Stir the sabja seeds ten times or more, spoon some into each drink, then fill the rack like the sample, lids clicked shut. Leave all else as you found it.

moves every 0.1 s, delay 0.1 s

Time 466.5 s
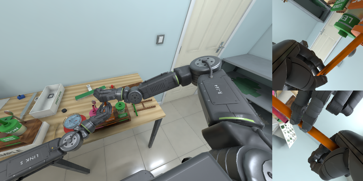C543 R450582336424500565435500424000t514538601i521543605m505539604r492534551l482534546e566548327 L459598326494483598402482491006t513471604i520453605m504453605r492466550l482466545e382585236 E480543

hold
Lr500499498l500499499
hold
hold
hold
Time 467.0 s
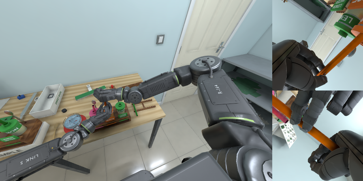C543 R450582336424500565435500424000t514538601i521543605m505539604r492534551l482534546e566548327 L459598326494483598402482491006t513471604i520453605m504453605r492465547l482466543e382585236 E480543

hold
hold
hold
hold
Lt501480492r500499499l500499500
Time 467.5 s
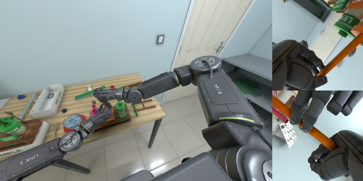C543 R450582336424500565435500424000t514538601i521543605m505539604r492534551l482534546e566548327 L459598326494483598402482491006t513471604i520453605m504453605r492465547l482466543e382585236 E480543

hold
hold
hold
hold
hold
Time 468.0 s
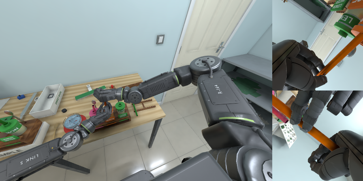C543 R450582336424500565435500424000t514538601i521543605m505539604r492534551l482534546e566548327 L459598326494483598402482491006t512471604i520453605m504453605r492464547l482465543e382585236 E480543

hold
hold
hold
hold
Rt499501500
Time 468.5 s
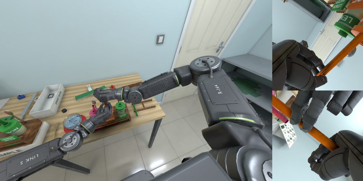C543 R450582336424500565435500424000t514538601i521543605m505539604r492534551l482534546e566548327 L459598326494483598402482491006t512471604i520453605m504453605r492464547l482465543e382585236 E480543

hold
hold
hold
hold
Rt499500500 Lt500480492
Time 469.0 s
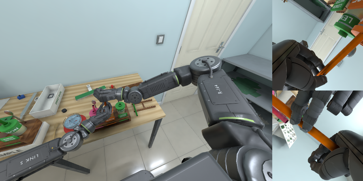C543 R450582336424500565435500424000t514538601i521543605m505539604r492534551l482534546e566548327 L459598326494483598402482491006t512471604i520453605m504453605r492464547l482465543e382585236 E480543

hold
hold
hold
hold
hold
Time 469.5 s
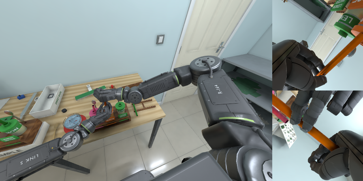C543 R450582336424500565435500424000t514538601i521543605m505539604r492534551l482534546e566548327 L459598326494483598402482491005t512471604i520453605m504453605r492464547l482465543e382585236 E480543

hold
hold
hold
R501498499
R502488498
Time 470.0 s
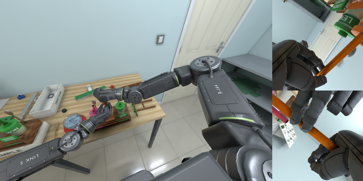C543 R450582336424500565435500424000t514538601i521543605m505539604r492534551l482534546e566548327 L459598326494483598402482491005t512471604i520453605m504453605r492464547l482465543e382585236 E480543

R503477498i499498499
R504469499t499496501i499501500m500504501r500500501l501500501
R506467501498500499500t499488502i500506501m500511502r500500503l500500501
R510472507493502496500t499483501i500510500m500513501l500500501
R514480513488504493500t499487501i500510500m500512501r500500503l500500501
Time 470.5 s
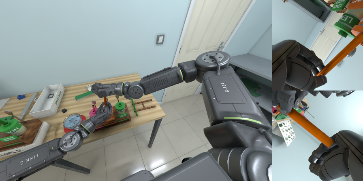C543 R452572337424503565435499424008t513528603i521549606m505548605r492534553l482534547e570541325 L459598326494483598402482491005t512471604i520453605m504453605r492464547l482465543e382585236 E480543

R518486519484506490500i499506499m500506500l500500501
R520491522482507488500t500498501l500500501
R521493523481507487500t500500501r500500501l500500501
R522496523480507487500l500500501
R523499522480507487500t500501500
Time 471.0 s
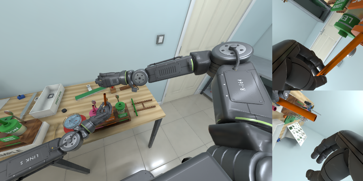C543 R459569344431527567429493430020t513522604i520555605m505554605r492534555l482534548e574535322 L459598326494483598402482491005t512471604i520453605m504453605r492464547l482465543e382585236 E480543

R523503521480508487500t500501500l501500501
R524508520480508487500
R524513519480508487500t500502500
R525517517480507487500l500499501
R526520516480507487500
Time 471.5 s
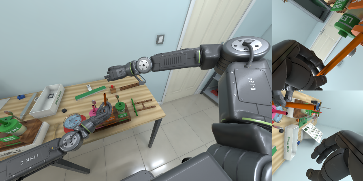C543 R468573353445556562421489440018t513524604i520555605m505554605r492534555l482534549e578531319 L459598326494483598402482491005t512471604i520453605m504453605r492464547l482465543e382585236 E480543

R526521516480507487500e503509502 L500495499
R526521516480508487500e501510503 L500491499
R526522516480508487500e498512505 L500488499
R526522517480508487500e496513506 L500487500500499500500
R525522517480507487500 L500489502500498498500
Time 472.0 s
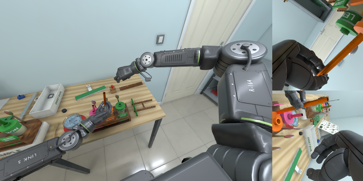C543 R480584360465582545412489453018t513524604i520555605m505554605r492534555l482533550e579534320 L459595327494483598402482491005t512471604i520453605m504453605r492464547l482465543e381583237 E480543

R525522517480507487500 L499491505499497496500
R525522516480507487500 L498494508499496493500
R526523516480507487500e487513509 L497496511499494492500
R525523517480507487500e485514509 L497498512499493491500
R525523517480507487500 L496498513499493491500
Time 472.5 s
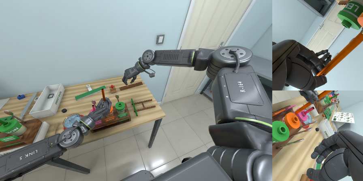C543 R490592366483595525407493463018t513524604i520555605m505554605r492534555l482533550e577538322 L458593330488485598402489486005t512471604i520453605m504453605r492464547l482465543e382583238 E480543

R523521515482507488500 L496499513498493491500
R519518512485506490500e483516509 L496498512498494491500
R513512507490504493500 L497499508499495494500
R507506503 L499499503
hold
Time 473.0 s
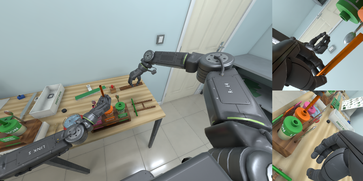C543 R498600371498600504404499472018t513524604i520555605m505554605r492534555l482533550e571544325 L456593334478489597402500478005t512471604i520453605m504453605r492464547l482465543e384586241 E480543

hold
Lt500481492i498511495
hold
L500501499501500499500
L500504499502500499500
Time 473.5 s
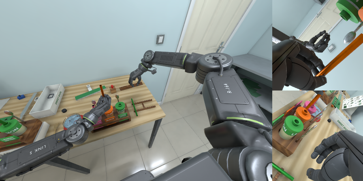C543 R498601371498600503404499472018t513524604i520555605m505554605r492534555l482533550e570544325 L456593334477489597403500477005t511471604i520454605m504453605r492464547l482465543e385586242 E480543

L500508499
L500511499502500500500
L500512499e503507499
L501513499e503507499
L501516498e503507499
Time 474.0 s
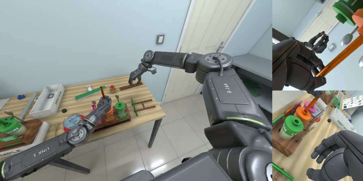C543 R498600371498600503404499472018t513524604i520555605m505554605r492534555l482533550e570544325 L456596335477486596403501477005t509471604i520454604m504453605r492464547l482465543e386590241 E480543

L500521498t505480492i498509496
L500525498
L499523499t506488495i500503499m500507497
L500523499i500503499
L500519499t503504504i501496503m501501502r500502509l501502507
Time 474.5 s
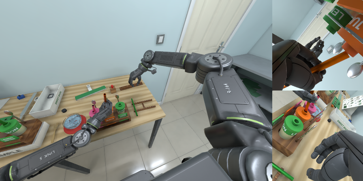C543 R498600371498600503404499472018t513524604i520555605m505554605r492534555l482533550e570544325 L456605334477486596403501477000t510462601i519460602m504456604r492464547l482465543e388594239 E480543

L501512499t502509504i501494503m502501502
L500506499t502504502i500496502m501499500
Lt502490497i499504499m500505497r500500501l500500501
Lt502481492i498510496m499508495r500500497l500500498
Lt503480491i498510496m499509495
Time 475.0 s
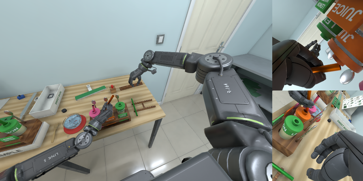C543 R498600371498600503404499472018t513524604i520555605m505554605r492534555l482533550e570544325 L456608335477486596403501477000t513464603i519456605m505458604r492466555l482467549e389596238 E480543

hold
L501499499501500498500r500500498l501500498
L501499499502500495500i498510496m501506497r500500498
L501499499503500493500i498510495m501505498r500500498l500500498
L501500499503500492500i497511495m501504498r500500498l500500498
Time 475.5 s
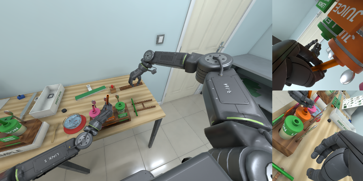C543 R498600371498600503404499472018t513524604i520555605m505554605r492534555l482533550e570544325 L456608335477486596403504477000t513461602i520457605m504461603r492466551l483467546e389597238 E480543

L501500499503500491500r500500498
L501500499503500490500r500499498l500499498
L501499499504500490500
L501499499504500491500
L501499499504500492500m500505497r499499499l500499499
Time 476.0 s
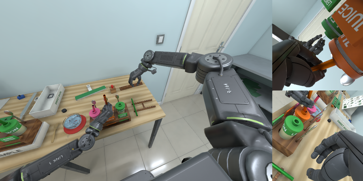C543 R498600371498600503404499472018t513524604i520555605m505554605r492534555l482533550e570544325 L457608335475485596404519478000t513461602i520457605m505461603r492465548l482466543e392601237 E480543

L500499499503500493500
hold
Lt501484492r500499499
hold
hold
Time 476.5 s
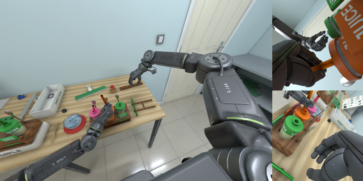C543 R498600371498600503404499472018t513524604i520555605m505554605r492534555l482533550e570544325 L456608335474484595406525478000t514461602i520456605m506461603r491464547l482465543e393602237 E480543

L500500499499500500500
L499500500497500499500
L497500502495500498500
L496500503494500497500
L495501503492500497500
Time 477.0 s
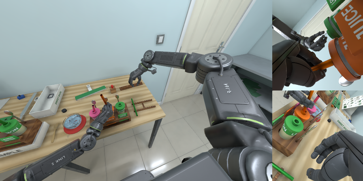C543 R498600371498600503404499472018t513524604i520555605m505554605r492534555l482533550e570544325 L456608336474488596406526477000t514461602i520456605m506461603r491464547l482465542e392602237 E480543

L496501503491500497500
L496501503491500497500
L497500503491500497500
L498501503491500497500
L499501502491500497500
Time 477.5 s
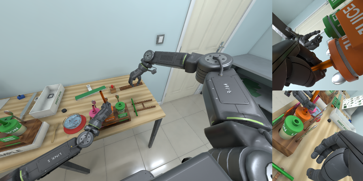C543 R498600371498600503404499472018t513524604i520555605m505554605r492534555l482533550e570544325 L454609337473500596407527474000t514461602i520456605m506461603r491464547l482465542e391600237 E480543

L499502502491500497500
L499502501492500497500
L499504501
L500506500497500499500
L500507499
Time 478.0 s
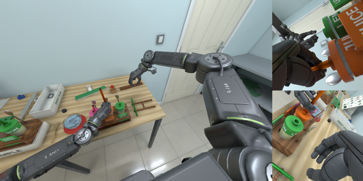C543 R498600371498600503404499472018t513524604i520555605m505554605r492534555l482533550e570544325 L454611338473511596408527471000t514461602i520456605m506461603r491464547l482465542e390598239 E480543

L500506499
L500505499
hold
hold
hold
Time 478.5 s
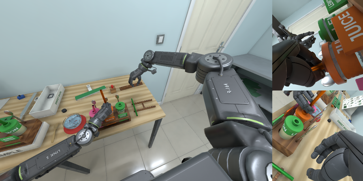C543 R498600371498600503404499472018t513524604i520555605m505554605r492534555l482533550e570544325 L454613338473512596408527471000t514461602i520456605m506461603r491464547l482465542e391599238 E480543

hold
Lt500492497i499506498m499503499
Lt500501500i500501500m500501500
Li500499500m500499500
Lt500501500i500499500m501498500
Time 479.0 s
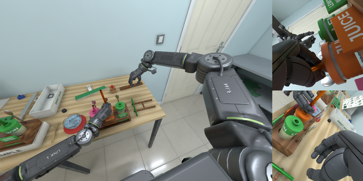C543 R498600371498600503404499472018t513524604i520555605m505554605r492534555l482533550e570544325 L454614338473512596408527471000t515462603i520455606m506461603r491464547l482465542e391599238 E480543

Lt499504500i499496499m501493500r500500501l500500501
Lt498512501i500491500m501488501r500501504l500501503
Lt498514502i501490500m500487502r500503504l500502505
Li500493500m499489502r500502505l500501503
Lr500500503
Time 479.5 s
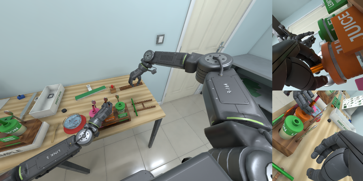C543 R498600371498600503404499472018t513524604i520555605m505554605r492534555l482533550e570544325 L454613338473512596408527471014t513474604i521445605m507448604r492466551l482467546e391599238 E480543

Lt499503500r500500503l501500501
hold
Lr500500502l500500501
Ll500500501
Lr500500501l500500501
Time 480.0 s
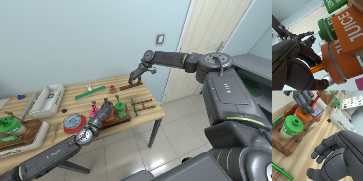C543 R498600371498600503404499472018t513524604i520555605m505554605r492534555l482533550e570544325 L454613338473512596408527471021t512478604i520444605m506444605r492466555l482467548e391599238 E480543

Ll500500501
Ll500500501
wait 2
L503493490t500506500i500494500m500494500
L506488480t500507500i500493500m500492500
L507482473500501500500i500494500
L504479470499502500500
L496470470497507500500e477471484
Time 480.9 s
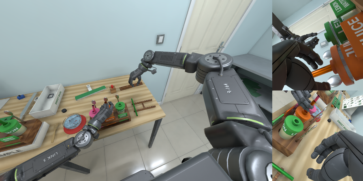C543 R498600371498600503404499472018t513524604i520555605m505554605r492534555l482533550e570544325 L455611334474512596408527471034t512484604i520437605m506437605r492466555l482467549e389598236 E480543

R500501499 L486463469494511500500e469456476
R500512499 L475457468492516500500e465443465
R500524499 L466455468491518500500
R500536498 L459459470491519499500
R500542499 L455466473491518500500
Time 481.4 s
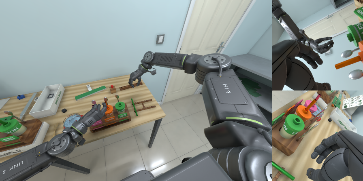C543 R498603371498600503404499472018t513524604i520555605m505554605r492534555l482533550e570546325 L450597322488519597405525483036t512485604i520437605m506436605r492466555l482467549e378581226 E480543

R500546499e491522505 L449474475490518500500
R500550499 L442479475490519501500
R500549499 L441480476490519501500
R500545499 L446481478492517500500
R500533499 L460484483495513500500
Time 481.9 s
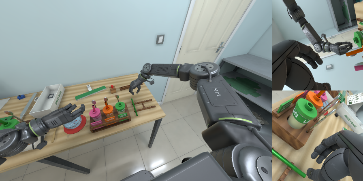C543 R498624371499600503404499472018t513524604i520555605m505554605r492534555l482533550e567557327 L428586311515534593403525506036t512485604i520436605m506436605r492466555l482467549e376569202 E480543

R501519499 L476490489497508499500
hold
hold
hold
hold
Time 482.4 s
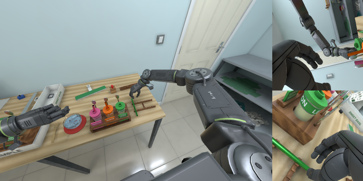C543 R498631371498600503404499472018t513524604i520555605m505554605r492534555l482533550e566560327 L421583308524537590404526515036t512485604i520436605m506436605r492466555l482467549e375566200 E480543

R494511501500500499500
R488522503
R485530504
R485530504
R490526502
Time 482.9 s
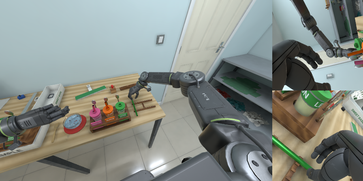C543 R495637372499600503404500472018t513524604i520555605m505554605r492534555l482533550e562564328 L420583308524537590404526514036t512485604i520436605m506436605r492466555l482467549e375566200 E480543

R495522500
R499514499
hold
L501499499
hold
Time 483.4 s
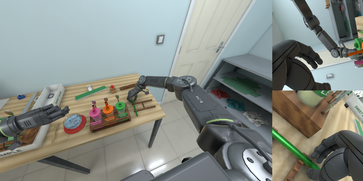C543 R493644373499600503404500472018t513524604i520555605m505554605r492534555l482533550e556570328 L420583308524537590404526514036t512485604i520436605m506436605r492466555l482467549e375566200 E480543

R501500499
hold
R501501499
R501503499
R501504499t500503500i500496500m500495500
hold
Ri500496500m500495500
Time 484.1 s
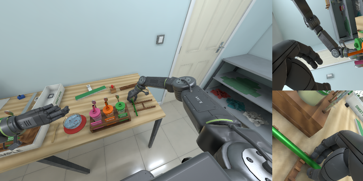C543 R493645373499600503404500472014t513526604i520553605m505552605r492534555l482533550e556571327 L420583308524537590404526514036t512485604i520436605m506436605r492466555l482467549e375566200 E480543

Rt500502501i500496500m500495500
Rt500502501i500496500m500495500
Rt500498500i500496500m500501499
Rm500502499
Rt500511497i500497499m500495498l500500499
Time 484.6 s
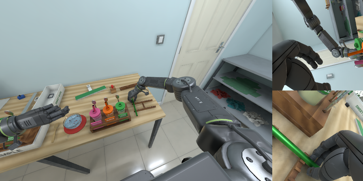C543 R493646373499600503404500472010t513525605i520548605m505548605r492534555l482533550e556571327 L420583308524537590404526514036t512485604i520436605m506436605r492466555l482467549e376566200 E480543

Rt501520494i499494498m500490497r500500497l501500498
Rt502525491i498491496m500488495
Rt502522491l501500498
Ri498489496m498488494r500500498l501500498
Ri498490496r500500498
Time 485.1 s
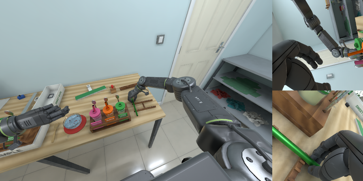C543 R493646373499600503404500472005t513530604i520547605m507547605r492534553l483533548e556571327 L420583308524537590404526514036t512485604i520436605m506436605r492466555l482467549e375566200 E480543

Rr500500498l500500498
hold
Rt503521492r500500498l500500498
hold
hold
